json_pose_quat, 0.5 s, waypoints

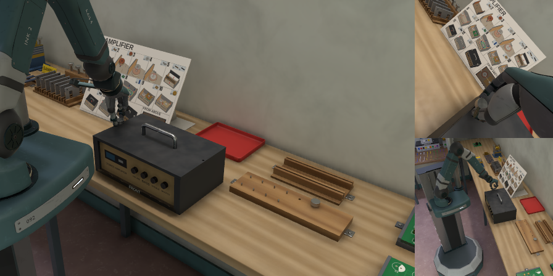R -13 504 141, 0 0 -100, -11 99 0, 12, tips 15 28 124, 15 66 126, 7 44 70. Base. Camera 663 -472 722, -32 82 -48, 92 39 5
{"arm": {"position": [-0.013, 0.504, 0.141], "rotation": [0.001, 0.055, -0.998, 0.000], "gripper": 0.012, "thumb": [0.015, 0.028, 0.124], "index": [0.015, 0.066, 0.126], "middle": [0.007, 0.044, 0.070]}, "base": [0.000, 0.000, 0.000]}

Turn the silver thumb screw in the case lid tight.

{"arm": {"position": [-0.010, 0.504, 0.141], "rotation": [0.000, 0.052, -0.999, 0.001], "gripper": 0.004, "thumb": [0.000, 0.035, 0.124], "index": [0.031, 0.060, 0.125], "middle": [0.007, 0.044, 0.069]}}
